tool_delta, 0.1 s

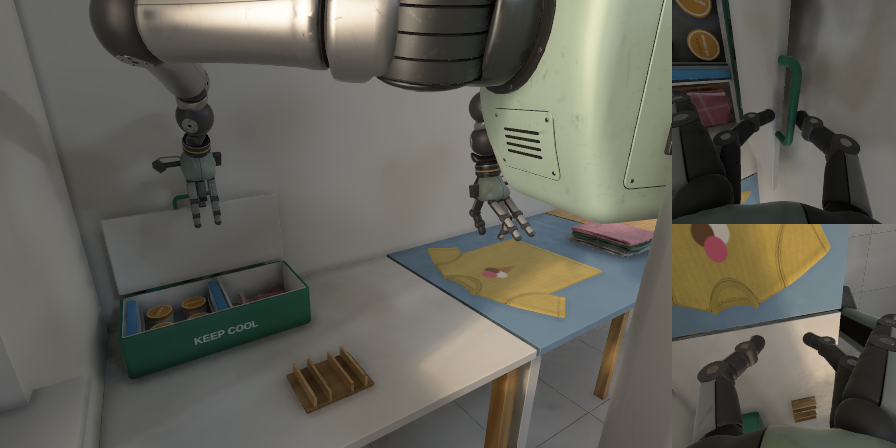R 389 360 910, 12 99 -9, 40 -13 -90, 44, tips 0 -32 145, 23 101 131, 0 30 147, -23 103 129. L -356 246 925, -25 86 44, -39 -51 77, 21, tips 0 20 145, 23 -101 131, 0 -18 147, -23 -102 130. Base. Camera 573, -1 34 94, 100 3 0

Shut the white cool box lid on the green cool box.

R500501500500500500501i500502498m500500500r500499500 L500460485496500500499t500500500i500498498m500500500r500500500 B500500500
